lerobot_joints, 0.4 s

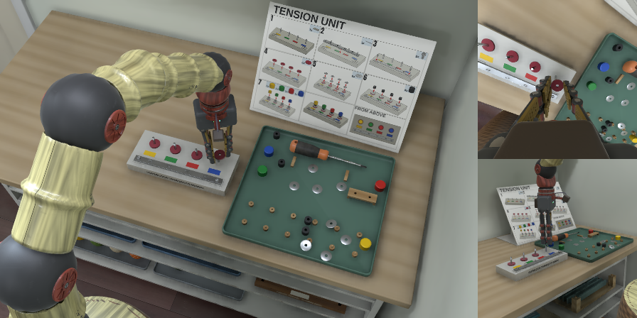R joints -11 13 30 88 0 49 -35, 595 110 86, 0 -1 -100, 72 -69 0, 27. Torso joints 141. Camera 35 -401 1153, 44 35 -83, 60 -80 -3
{"j1.pos": -11.1, "j2.pos": 12.8, "j3.pos": 29.9, "j4.pos": 88.4, "j5.pos": -0.4, "j6.pos": 48.9, "j7.pos": -34.8, "grip.pos": 20, "t1.pos": 141.0}

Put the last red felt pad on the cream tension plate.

{"j1.pos": -11.7, "j2.pos": 13.6, "j3.pos": 29.9, "j4.pos": 87.7, "j5.pos": 0.0, "j6.pos": 48.5, "j7.pos": -34.5, "grip.pos": 16, "t1.pos": 141.0}
